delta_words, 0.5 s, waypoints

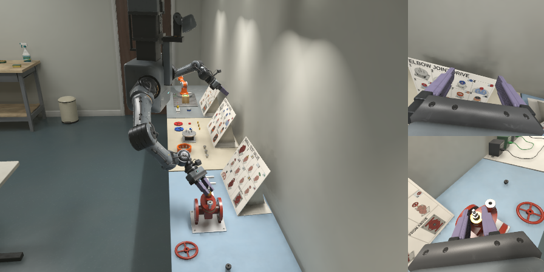R 48 869 1250, 64 59 -50, -62 1 -79, 27. L 172 647 2204, 75 64 16, 21 0 -98, 94. Base. Camera 1856, 1 42 91, 100 -3 0

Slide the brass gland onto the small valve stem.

R down 1 tipaway 0 open 15 L right 0
